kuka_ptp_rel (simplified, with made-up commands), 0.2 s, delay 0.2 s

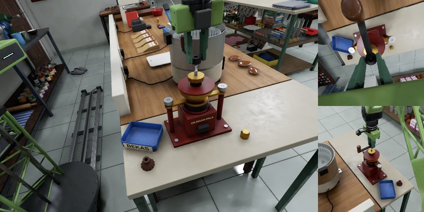R joints 3 47 103 0 30 73, 862 -47 258, 0 0 -100, 97 24 0, 27. Torso joints 875. Base. Camera 788 -480 461, -8 78 -62, 99 0 -13

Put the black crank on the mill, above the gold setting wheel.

PTP_REL {A1 0.01, A2 0.23, A3 0.14, A4 0.00, A5 -0.39, A6 -0.01}
GRIP(17.7)
